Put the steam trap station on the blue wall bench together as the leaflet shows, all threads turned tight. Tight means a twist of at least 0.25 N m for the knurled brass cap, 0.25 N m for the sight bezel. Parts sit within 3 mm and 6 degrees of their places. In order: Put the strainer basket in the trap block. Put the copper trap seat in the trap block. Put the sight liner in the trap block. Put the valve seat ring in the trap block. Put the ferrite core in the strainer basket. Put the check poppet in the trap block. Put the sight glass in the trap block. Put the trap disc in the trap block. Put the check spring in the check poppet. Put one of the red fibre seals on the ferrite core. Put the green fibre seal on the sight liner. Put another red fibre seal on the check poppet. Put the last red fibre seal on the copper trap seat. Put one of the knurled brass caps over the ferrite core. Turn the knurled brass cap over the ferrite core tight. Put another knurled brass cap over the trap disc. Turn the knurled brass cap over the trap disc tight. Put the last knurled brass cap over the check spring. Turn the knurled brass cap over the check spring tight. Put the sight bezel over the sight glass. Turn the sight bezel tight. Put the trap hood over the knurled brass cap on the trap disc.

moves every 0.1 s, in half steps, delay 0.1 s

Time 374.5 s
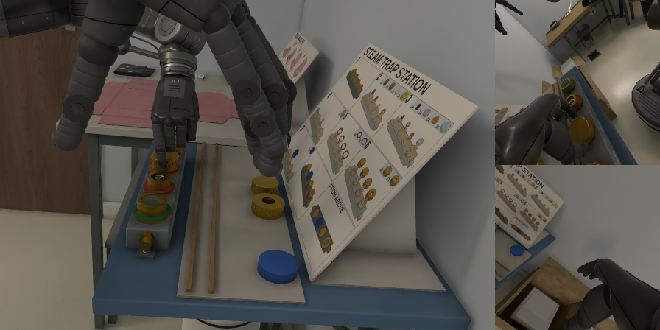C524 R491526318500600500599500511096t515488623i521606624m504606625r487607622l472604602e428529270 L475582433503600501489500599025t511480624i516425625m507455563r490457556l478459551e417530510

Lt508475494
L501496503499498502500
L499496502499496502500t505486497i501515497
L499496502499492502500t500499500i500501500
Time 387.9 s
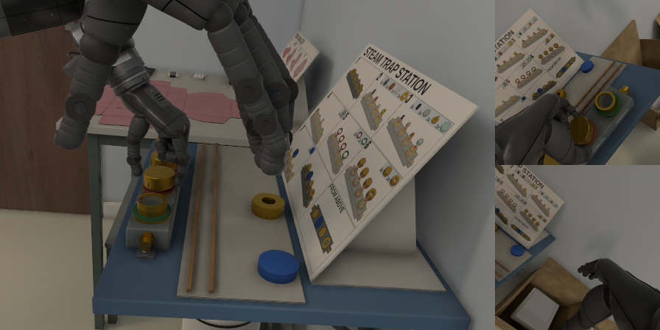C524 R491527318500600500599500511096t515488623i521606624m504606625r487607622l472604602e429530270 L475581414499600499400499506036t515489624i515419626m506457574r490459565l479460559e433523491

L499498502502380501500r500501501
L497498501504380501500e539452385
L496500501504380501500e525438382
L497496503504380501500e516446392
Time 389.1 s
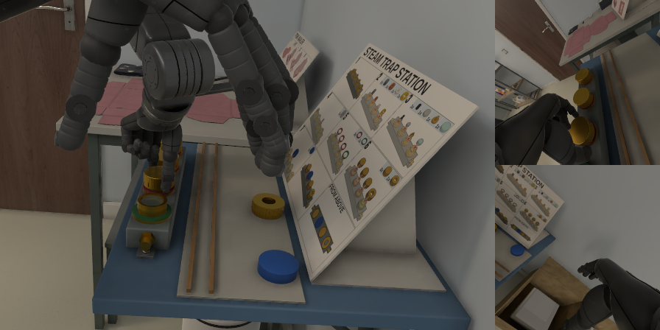C524 R492527318500600500599500511096t515488623i521606624m504606625r487607622l472604602e428529270 L475581414499600500551501414036t515489624i515419626m506457574r490460566l478461560e439502443

hold
L499498504500500500500
hold
Lt500497500i500502500
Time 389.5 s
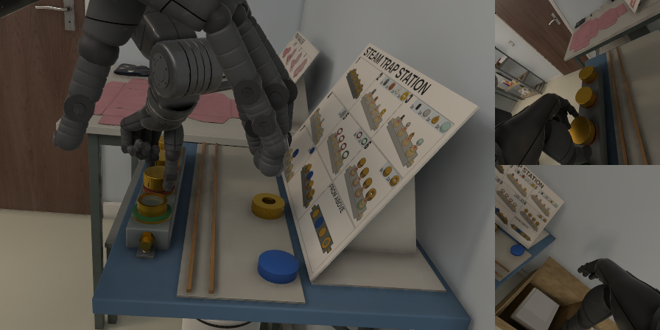C524 R492527318500600500599500511096t515488623i521606624m504606625r487607622l472604602e428529270 L476581414499600500552500415036t515489624i515419626m506457574r490460566l478461560e439502443

L496498499500504500500t500495500i500505500
L496498499500508500500t500495500
Lt500496500i500505500
Lt500496500i500505500
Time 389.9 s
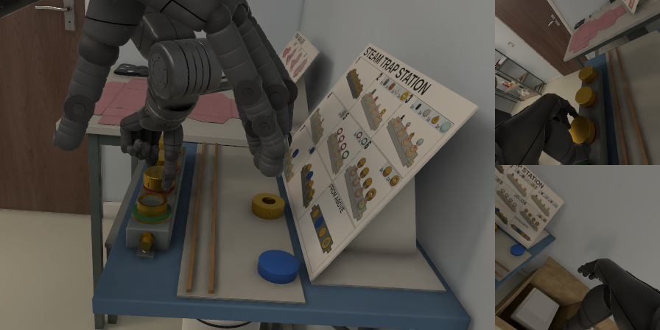C524 R491527318500600500599500511096t515488623i521606624m504606625r487607622l472604602e428529270 L475581414499600500550501413029t515484624i515423626m506457574r490460566l478461560e439502443

Li499500500
Lt500499500i500503499
Lt500493499i501510498m500500498r500500499l501500499
L497498501500506500500t501487498i502516497m500500497r500500497l501500497e503506505
L497498503500542500500t501484497i502518496m500500497e507512525
L499498502498584499500t501484497i502518496m500500497r500500497l501500497
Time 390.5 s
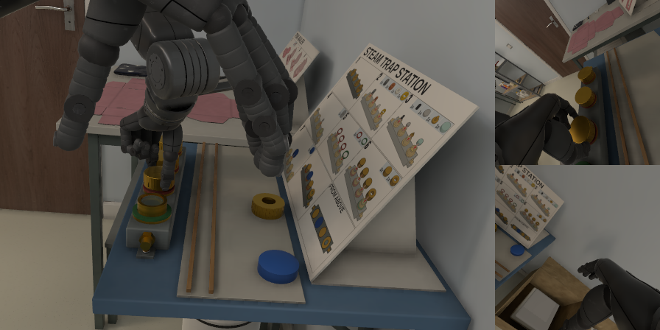C524 R491527318500600500599500511096t515488623i521606624m504606625r487607622l472604602e428529270 L475581414499600500547501411025t516481624i515425625m506457572r490460564l479461558e440503445

L499498502498612499500t500484497m500500497r500500497l501499497
L499498502498618499500m500500497
L497498501498618499500m500500497r500500497l500500498e485486567
L498498499498618499500m500500497l500500498
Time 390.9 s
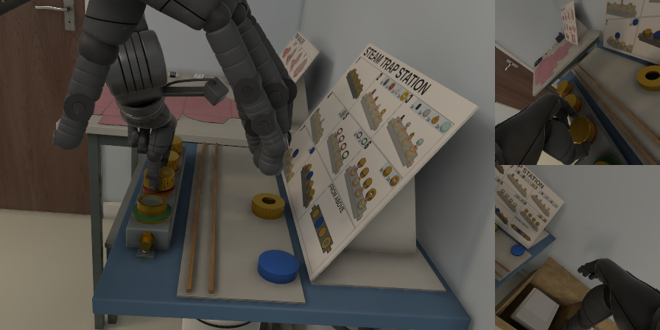C524 R491527318500600500599500511096t515488623i521606624m504606625r487607622l472604602e428529270 L475581415499600500474500403025t515481624i515425625m506457568r490460561l479460554e437499455

L498498499498618499500m500500497r500499497l500500498
L498498499498618499500
L498498499498620499500i503518497m500499498r500499498l500499499
L496498499498618499500e461518609
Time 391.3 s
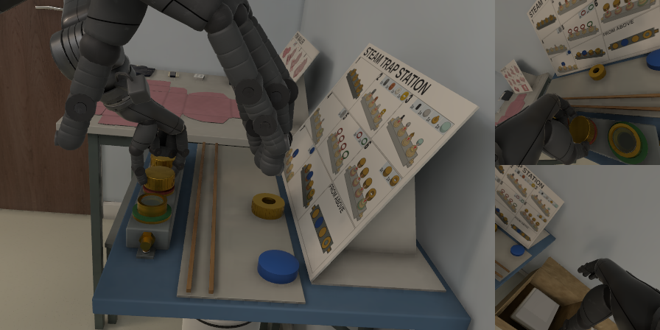C524 R492527318500600500599500511096t515488623i521606624m504606625r487607622l472604602e428529270 L476581415499600500412499453025t514481624i514425625m506457565r490459558l479460552e432500474

L496498499498614499500
L496498499497610501500t503485497m500499499r500499499l500499499e460532592
L496498499497600501500
L496498499497586501500e475526551
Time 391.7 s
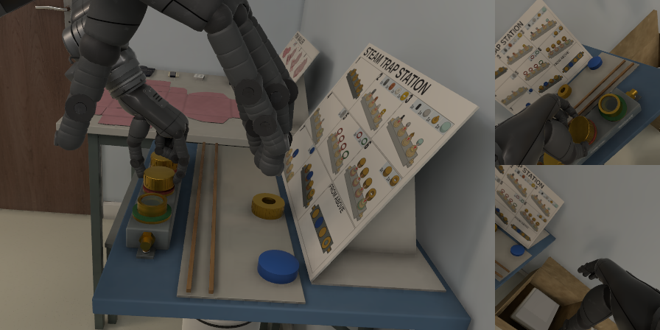C524 R492527318500600500599500511096t515488623i521606624m504606625r487607622l472604602e428529270 L476581415499600501404499529026t514481624i515425625m506455563r490459556l478459551e424505492

L494498498497576501500i502519496r499498499
L494498498497572501500
L496498499497572501500e507570532
L496498499497572501500e516594528
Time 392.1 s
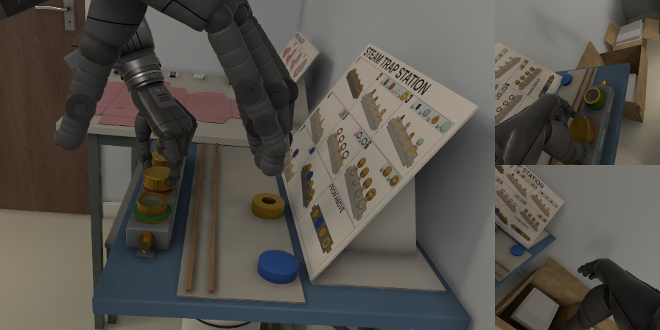C524 R492527318500600500599500511096t515488623i521606624m504606625r487607622l472604602e428529270 L476581414500600501433500574026t514481624i514425625m506455563r490457556l478458551e423513499

L494498498497574503500e524608516
L494498498499586504500e535618497
L494500498499598504500e545610472
L494500500499608504500
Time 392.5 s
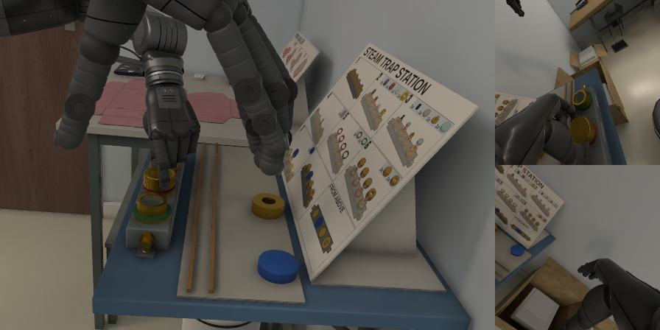C524 R491527318500600500599500511096t515488623i521606624m504606625r487607622l472604602e428529270 L476581414500600500482500598026t515482624i514426625m506455563r490457556l478458551e429535500

L494498500499610502500
L494498500499578502500
L494498500499536502500
Lt502482497i503516497
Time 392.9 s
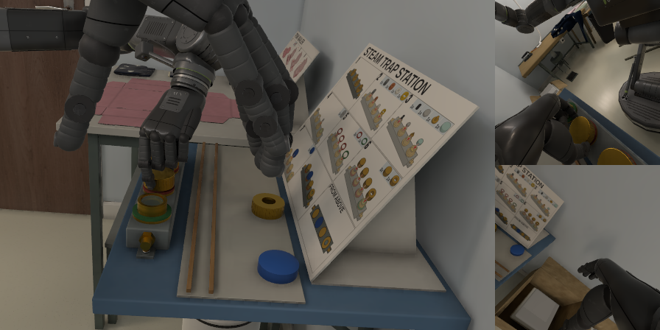C524 R492527317500600500599500511096t515488623i521606624m504606625r487607622l472604602e428529270 L476581414499600499542501591027t515482624i514427625m506455563r490457556l478458551e436541490

hold
hold
L497498501500500500500
hold
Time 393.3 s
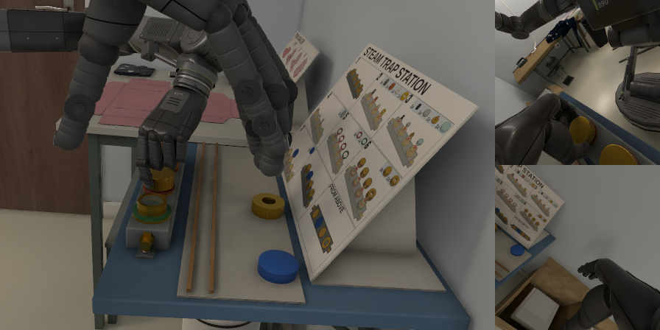C524 R491527318500600500599500511096t515488623i521606624m504606625r487607622l472604602e428529270 L476581414500600499543501590027t515482624i515426625m506455563r490457556l478458551e437541490

hold
hold
L497498501500500500500
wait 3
L495498503502494501500t501486498i501512498
L493498502501492503500t500495499i500504499
Lt500501500i500499500
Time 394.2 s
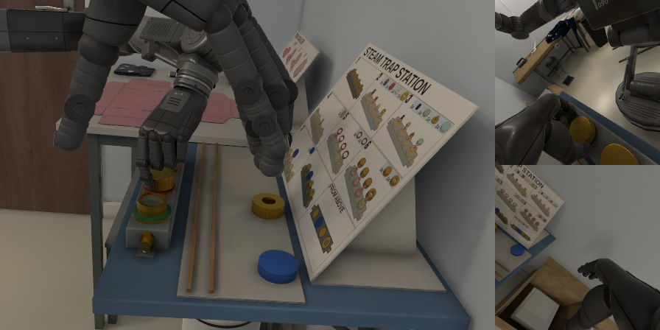C524 R492527318500600500599500511096t515488623i521606624m504606625r487607622l472604602e428529270 L476581414500600500541501591027t514482624i515426625m506455563r490457556l478458551e436541490

L495498503500490500500i500499500
L495500503502452501500t502501500i501498500
L497500503502412501500t502501500i501498500
L497498503500396500500t501505500i500494500m500501502r500501501l500501501e451468560
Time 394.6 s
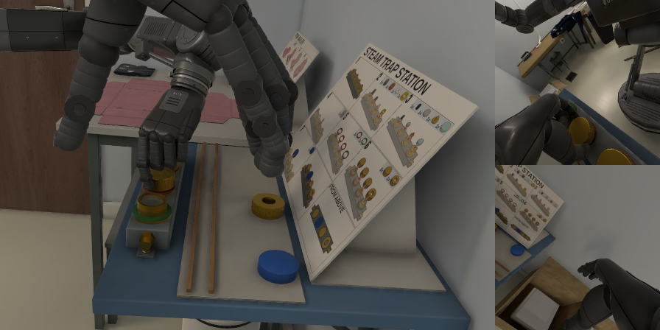C524 R492527317500600500599500511096t515488623i521606624m504606625r487607622l472604602e428529270 L475582414499600501521500598031t514485624i516424625m506455563r490457556l478458551e432540496

L497496501499400497500m500501505r500501502e456446547
L497496501499406497500t500502500m500502507r500502506l501502505
L498496499500412500500m500501507r500501504l501501504
L498498499500414500500m500500505r500501507
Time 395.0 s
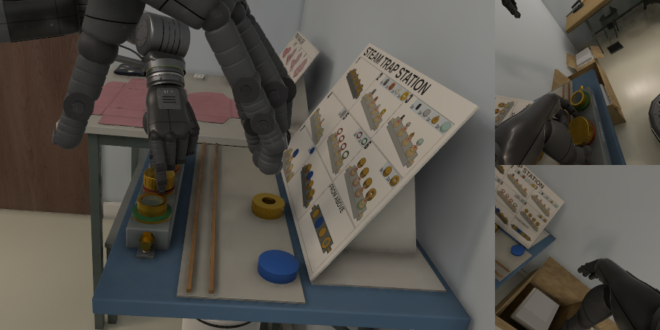C524 R491527318500600500599500511096t515488623i521606624m504606625r487607622l472604602e428529270 L475581414499600500455499589036t515489624i515419625m506457569r490459560l478460554e425530503

L498498499500412500500m500499503l500500502e502476492
L497498501500408500500r500501503
L497498501500402500500m500500501r500500502l500500502
L499498502502394501500
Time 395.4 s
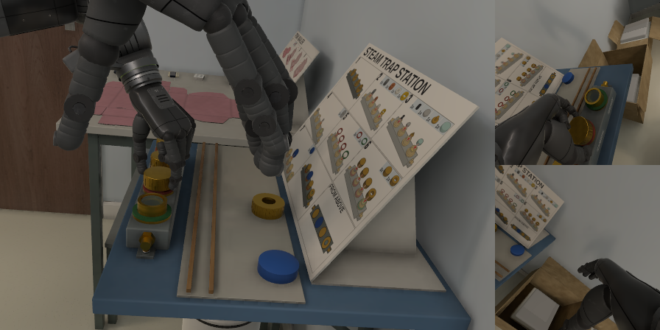C524 R491527318500600500599500511096t515488623i521606624m504606625r487607622l472604602e428529270 L475582414498600500412499547036t515488624i515418625m506456573r490460565l478461557e427525499

L500498500502386501500l501500502
L500496500503382499500
L498496499503380499500e557480396
Re501500498 L497498501504380501500l500500501e546464389
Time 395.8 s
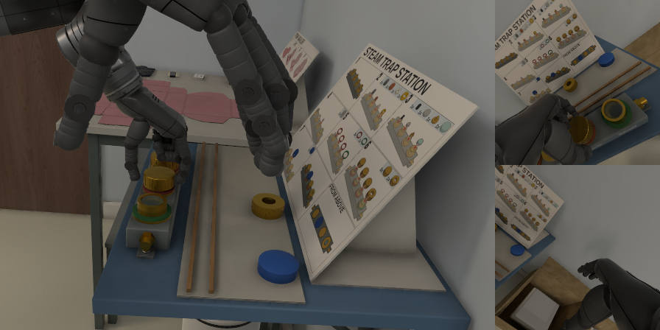C524 R492527318500600500599500511096t515488623i521606624m504606625r487607622l472604602e428529270 L476581414499600499404499472036t515488624i515418625m506456574r490459566l479461559e438522483

L497498501504380501500e530440381
L497496503504380501500e518440386
L497498503504380501500e509450396
L497496503501380503500e503460406
